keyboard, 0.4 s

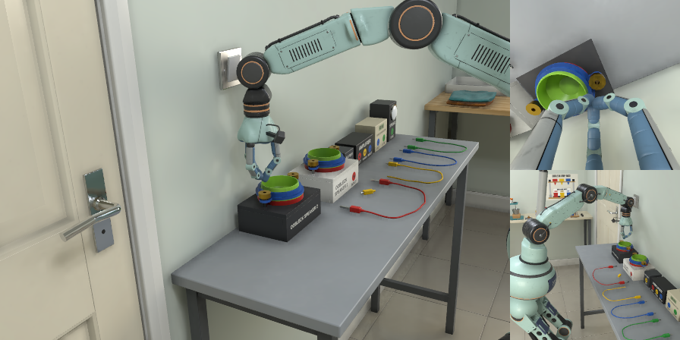R -11 425 1170, 0 100 0, -100 0 -5, 0, tips 0 -10 147, 6 1 138, -6 1 138. Base. Camera 566, -2 33 94, 100 5 0

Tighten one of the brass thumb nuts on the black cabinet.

> a2 f22 s7 e5
